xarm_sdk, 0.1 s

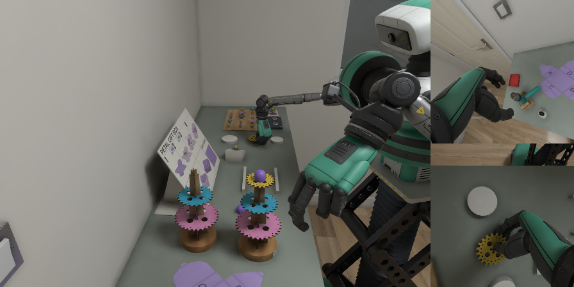R 264 -686 24, 29 -49 -82, -41 71 -58, 12, tips 15 32 124, 24 60 125, 7 58 126, -10 40 66, -21 39 60. L 459 379 407, 0 -2 -100, -93 -36 0, 59, tips 15 -10 124, 24 -84 126, 6 -84 126, -10 -40 66, -21 -39 60. Base. Camera 676 780 751, -11 -89 -44, -99 14 -3
right.set_servo_cartesian([264.0, -686.1, 23.5, -144.9, 0.5, -149.8])
right.set_gripper_position(108)
right.move_thumb(15.2, 32.1, 124.4)
right.move_index(23.9, 60.1, 125.5)
right.move_middle(6.8, 58.4, 125.8)
right.move_ring(-9.8, 40.5, 66.1)
right.move_little(-21.1, 38.9, 59.7)
left.set_servo_cartesian([458.6, 379.0, 407.1, 179.9, -0.9, -69.0])
left.set_gripper_position(519)
left.move_thumb(15.1, -10.0, 124.4)
left.move_index(23.6, -83.6, 125.5)
left.move_middle(6.0, -83.5, 125.6)
left.move_ring(-9.8, -40.4, 66.2)
left.move_little(-21.5, -39.0, 59.8)
base.move(0.0, 0.0, 0.0)

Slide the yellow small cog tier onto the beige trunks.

right.set_servo_cartesian([264.0, -686.1, 23.3, -144.9, 0.5, -149.8])
right.set_gripper_position(0)
right.move_thumb(15.2, 35.1, 123.5)
right.move_index(23.8, 59.1, 124.5)
right.move_middle(5.8, 56.4, 124.8)
right.move_ring(-9.8, 40.5, 65.3)
right.move_little(-21.2, 39.3, 59.3)
left.set_servo_cartesian([458.7, 378.9, 407.1, 179.9, -0.9, -69.0])
left.set_gripper_position(518)
left.move_thumb(15.1, -10.3, 124.4)
left.move_index(23.6, -83.8, 125.5)
left.move_middle(6.0, -83.7, 125.7)
left.move_ring(-9.8, -40.4, 65.7)
left.move_little(-21.0, -39.0, 59.2)
base.move(0.0, 0.1, 0.0)
